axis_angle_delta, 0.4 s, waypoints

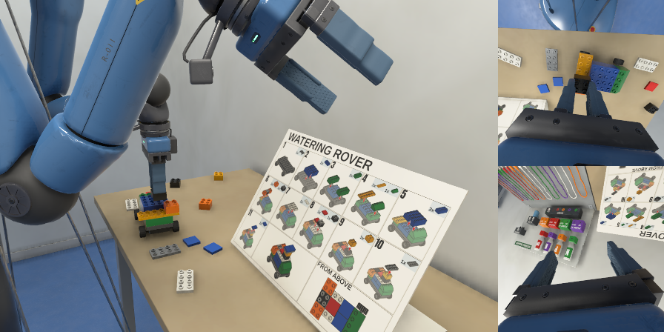R 551 -249 411, 81 -6 -58, -25 86 -44, 94. L 251 149 129, 0 0 -100, -38 92 0, 25. Base. Camera 432 -645 449, 4 95 -32, 100 -3 3

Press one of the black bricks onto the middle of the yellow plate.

right position: 0.0 0.0 0.0
left position: -0.2 -0.2 -0.7; rotation: -0.04 0.08 -1.00 0.8; gripper: 0.0
base: 0.0 0.0 0.0
